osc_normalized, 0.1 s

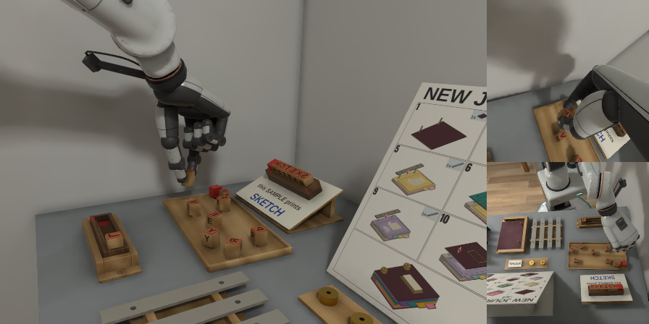R 673 100 84, 4 2 -100, 95 31 4, 4, tips 21 49 176, 22 86 177, 9 63 90, -14 59 80, -31 59 73. Base. Camera 223 -442 295, 72 64 -27, 66 -75 2

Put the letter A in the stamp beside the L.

[-0.034, -0.032, -0.001, 0.004, -0.002, -0.121, 1.00, 0.000, 0.000, 0.000, 0.000, 0.000, 0.000, 0.000, 0.000, 0.000, 0.000, 0.000, 0.000, 0.000, 0.000, 0.000, 0.000, 0.000, 0.000]
